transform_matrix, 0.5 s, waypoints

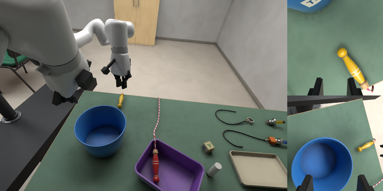R 419 -65 315, -21 37 -91, 20 92 33, 56. L 457 207 147, 11 -29 -95, -88 42 -23, 31. Camera 660 -352 604, -11 73 -67, 98 20 7
right matrix: -0.957 0.204 -0.205 0.419 0.117 0.922 0.369 -0.065 0.265 0.330 -0.906 0.315; gripper: 0.056
left matrix: -0.464 -0.879 0.107 0.457 -0.859 0.418 -0.294 0.207 0.214 -0.228 -0.950 0.147; gripper: 0.031

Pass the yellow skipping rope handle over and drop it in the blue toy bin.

right matrix: -0.957 0.204 -0.206 0.419 0.116 0.922 0.369 -0.065 0.265 0.330 -0.906 0.315
left matrix: 0.047 -0.996 0.078 0.444 -0.997 -0.051 -0.057 0.225 0.061 -0.075 -0.995 0.122; gripper: 0.051
